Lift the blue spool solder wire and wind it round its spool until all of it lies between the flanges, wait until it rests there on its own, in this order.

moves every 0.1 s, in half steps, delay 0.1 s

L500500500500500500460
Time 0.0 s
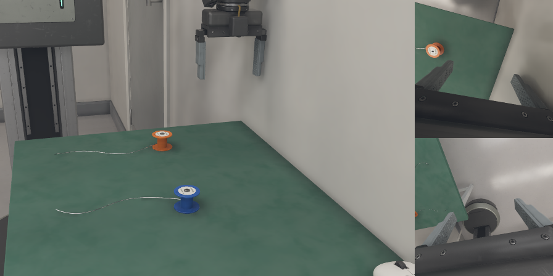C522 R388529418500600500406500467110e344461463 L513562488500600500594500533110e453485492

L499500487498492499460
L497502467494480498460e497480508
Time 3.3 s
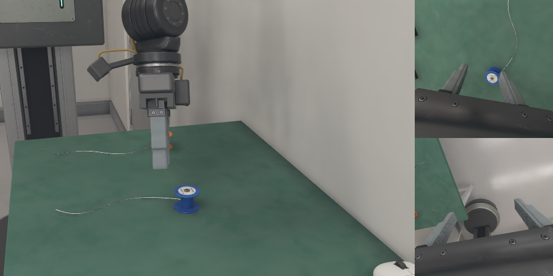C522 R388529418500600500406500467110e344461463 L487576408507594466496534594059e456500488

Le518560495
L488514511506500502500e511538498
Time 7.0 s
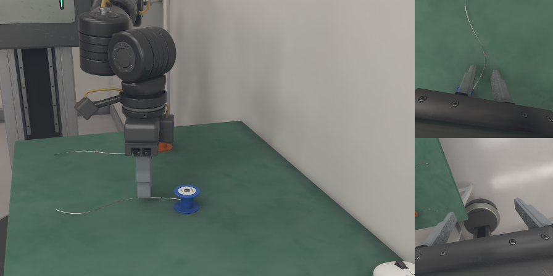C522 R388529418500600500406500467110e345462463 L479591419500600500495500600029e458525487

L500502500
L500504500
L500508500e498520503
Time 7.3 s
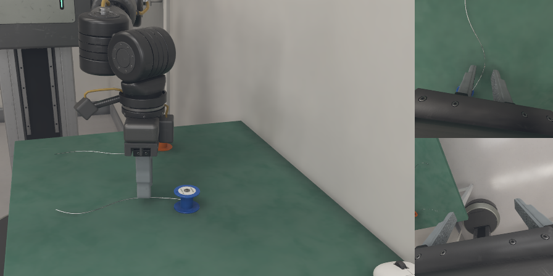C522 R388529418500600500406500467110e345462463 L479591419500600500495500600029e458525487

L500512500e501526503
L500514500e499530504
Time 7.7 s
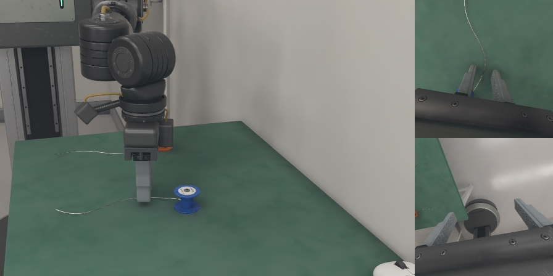C522 R388529418500600500406500467110e344461463 L478593419500600500495500600029e458529488

L500508500e501518503
L500508500e502520504
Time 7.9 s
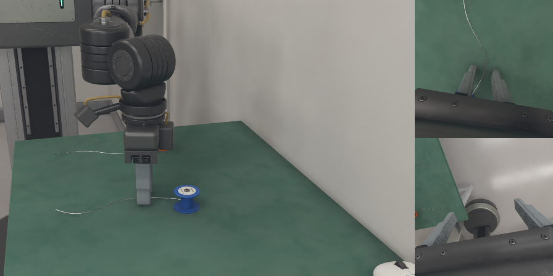C522 R388529418500600500406500467110e344461463 L479594419500600500495500600029e458531488

L500500500e500498500
hold
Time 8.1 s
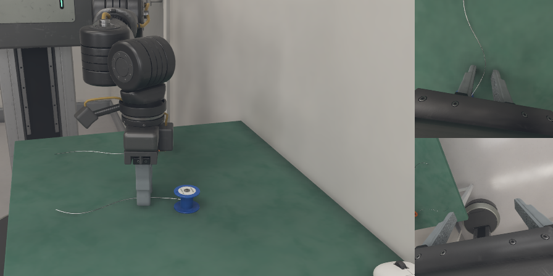C522 R388529418500600500406500467110e344461463 L478595419500600500495500600029e458532488

hold
hold
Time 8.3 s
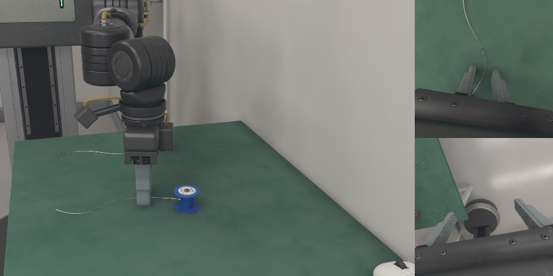C522 R388529418500600500406500467110e344461463 L478595419500600500495500600029e458531488

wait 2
L502500501500500500470
hold
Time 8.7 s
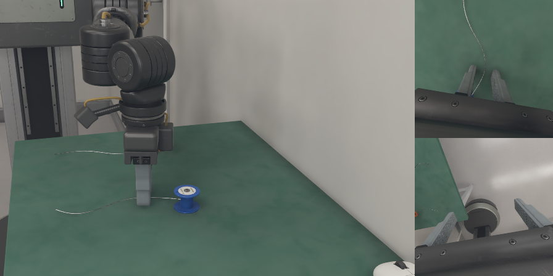C522 R388529418500600500406500467110e344461463 L478595419500600500495500600029e458531488

hold
hold
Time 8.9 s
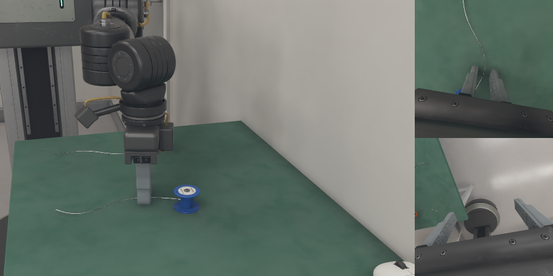C522 R388529418500600500406500467110e344461463 L479595419500600500495500600015e458531488

hold
hold
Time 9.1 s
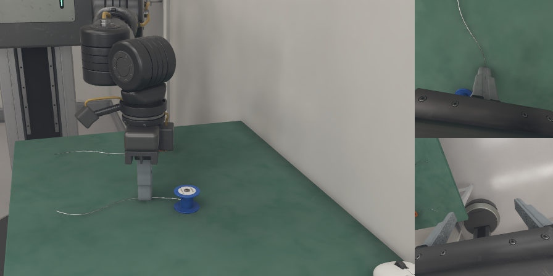C522 R388529418500600500406500467110e344461463 L479594419500600500495500600000e458531488

hold
L500480493499490509500e512494500
L500464486498480518500e526488500
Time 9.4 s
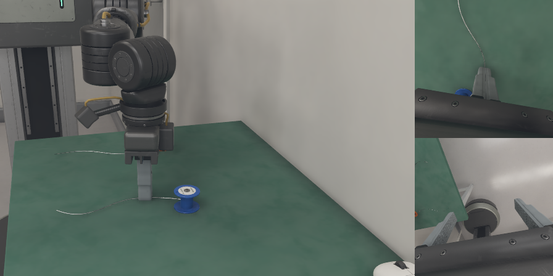C522 R388529418500600500406500467110e344461463 L479594419500600500495500600000e458531488

L503458478497472519500e533478500
L506468476496466517500
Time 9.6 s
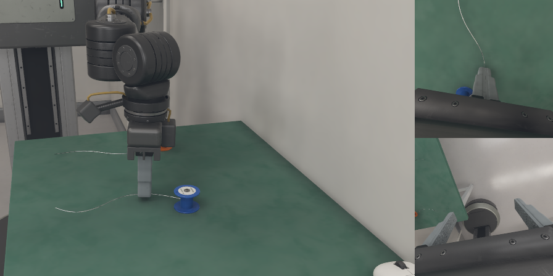C522 R388529418500600500406500467110e344461463 L479591417495600499489500599000e460530488

L506476473495462516500
L508482474492462516500e527492503
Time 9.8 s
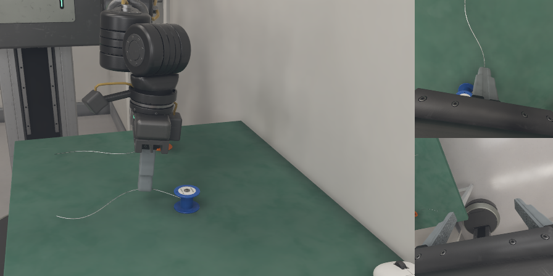C522 R388529418500600500406500467110e344461463 L479588415489599498478500598000e463528488

L508488474490462515500e519502503
L508492477490462515500e519506503
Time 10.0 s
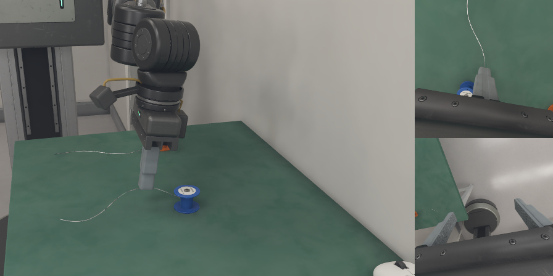C522 R388529418500600500406500467110e344461463 L480587413485599494465500594000e466526489

L508496477491462513500e509506504
L508496477492462512500
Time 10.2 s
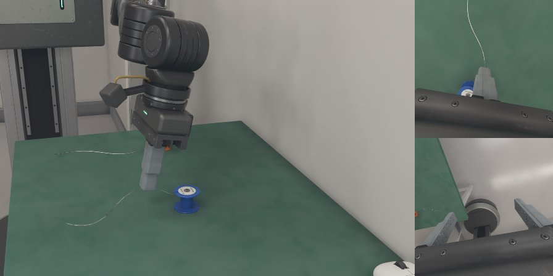C522 R388529418500600500406500467110e345462463 L481586410481598489454501589000e467527489

L510498478493460507500
L513498477495460504500e499508502
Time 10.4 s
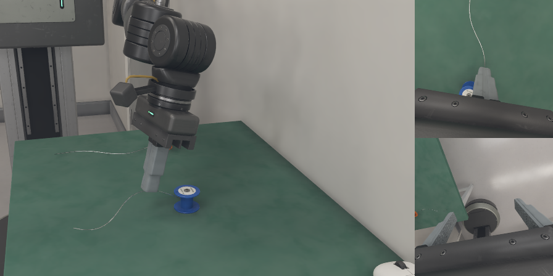C522 R388529418500600500406500467110e344461463 L482586408479596484443501582000e468527489

L513500480497460501500e492514502
L512498482497462501514
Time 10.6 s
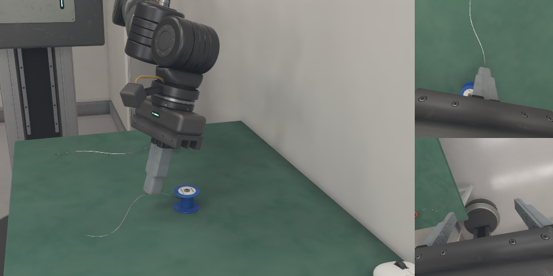C522 R388529418500600500406500467110e344461463 L483586406480596479432501573000e468528489

L508498488497474501500
hold
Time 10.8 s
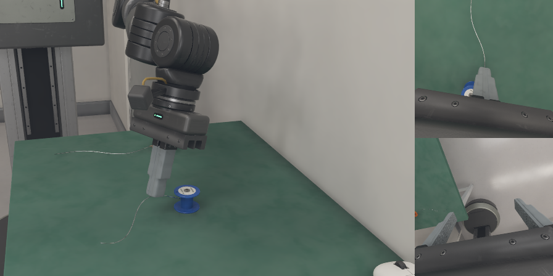C522 R388529418500600500406500467110e344462463 L484586405483596476423502564000e468529489

hold
hold
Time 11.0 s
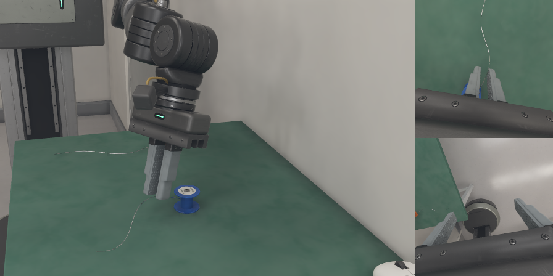C522 R388529418500600500406500467110e344462463 L485585404484595475420502560014e468529489

L503494502
L504486505
